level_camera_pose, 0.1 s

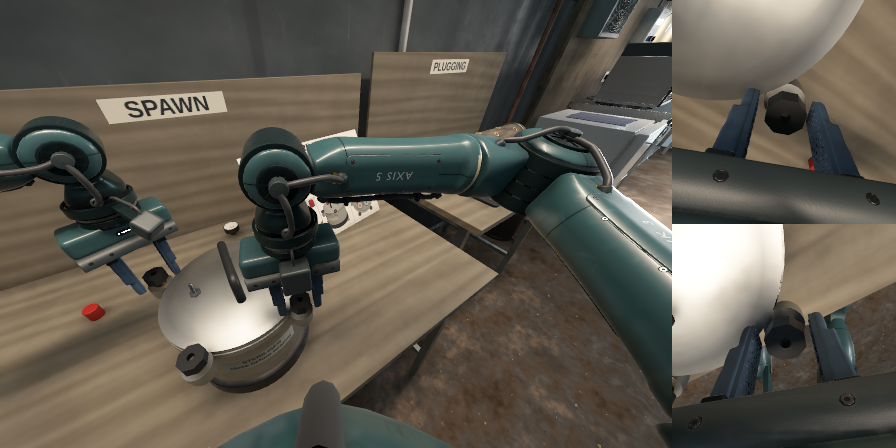R -54 293 196, 0 100 0, 96 0 28, 41. L -298 292 243, -1 100 0, -61 0 -79, 41. Base. Camera 475, 0 61 80, 100 0 0
R486573299500600500596500528041 L426573311499600500439500421041 B500500500

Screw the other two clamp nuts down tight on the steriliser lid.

R486573299500600500596500528039 L426573311499600500439499421037
